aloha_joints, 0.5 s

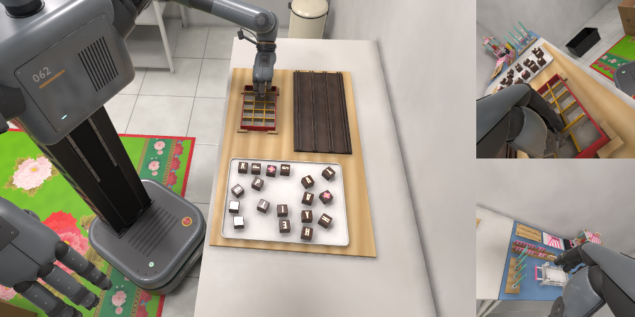R joints 28 76 17 119 -102 102 -148, 461 -258 456, 1 -1 -100, 100 0 1, 96, tips 17 -13 122, 29 106 123, 6 107 125, -18 107 121. L joints -42 53 26 111 99 -72 -82, 291 494 44, 4 -1 -100, -46 88 -3, 0, tips 17 -39 123, 24 -54 124, 6 -53 124, -14 -42 57. Torso joints 712. Camera 731 -229 890, -34 44 -83, 82 57 -3
[-0.735, 0.928, 0.461, 1.930, 1.731, -1.248, -1.432, 0.00, 0.017, -0.039, 0.123, 0.024, -0.054, 0.124, 0.006, -0.053, 0.124, -0.014, -0.042, 0.057, 0.481, 1.331, 0.302, 2.076, -1.781, 1.787, -2.591, 1.00, 0.017, -0.013, 0.122, 0.029, 0.106, 0.123, 0.006, 0.107, 0.125, -0.018, 0.107, 0.121, 0.712]

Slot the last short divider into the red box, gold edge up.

[-0.727, 0.925, 0.448, 1.919, 1.725, -1.243, -1.440, 0.00, 0.018, -0.050, 0.119, 0.023, -0.047, 0.122, 0.006, -0.048, 0.121, -0.013, -0.042, 0.057, 0.476, 1.329, 0.306, 2.075, -1.782, 1.787, -2.591, 1.00, 0.017, -0.013, 0.122, 0.029, 0.106, 0.124, 0.006, 0.107, 0.125, -0.018, 0.107, 0.121, 0.712]
